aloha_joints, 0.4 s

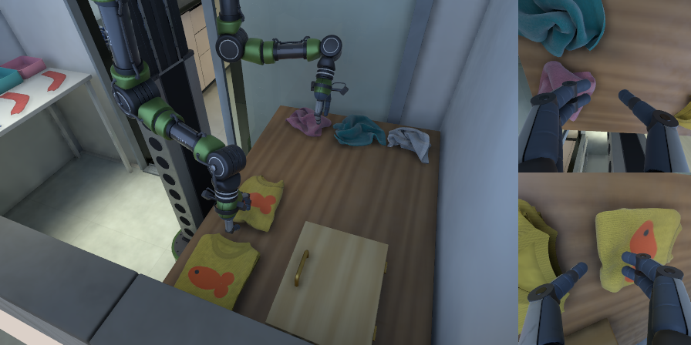R joints 11 -20 103 -18 -78 -105, 319 -250 63, -4 37 -93, -12 92 37, 48, tips 0 -33 146, 12 32 146, -12 32 147. L joints 18 -11 105 40 -101 83, 379 243 127, 0 0 -100, 9 -100 0, 40, tips 0 29 146, 12 -28 147, -12 -28 147. Torso joints 795. Base. Camera 704 -719 813, -39 61 -69, 87 48 -7
[0.310, -0.196, 1.836, 0.697, -1.770, 1.447, 0.31, 0.000, 0.029, 0.146, 0.012, -0.028, 0.147, -0.012, -0.028, 0.147, 0.188, -0.345, 1.798, -0.311, -1.360, -1.831, 0.38, 0.000, -0.033, 0.146, 0.012, 0.032, 0.146, -0.012, 0.032, 0.147, 0.795, 0.000, 0.000, 0.000]

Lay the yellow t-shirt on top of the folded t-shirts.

[0.310, -0.196, 1.836, 0.697, -1.770, 1.447, 0.31, 0.000, 0.029, 0.146, 0.012, -0.028, 0.147, -0.012, -0.027, 0.147, 0.166, -0.420, 1.928, -0.373, -1.390, -1.813, 0.44, 0.000, -0.037, 0.146, 0.012, 0.036, 0.146, -0.012, 0.035, 0.147, 0.795, 0.000, 0.000, 0.000]
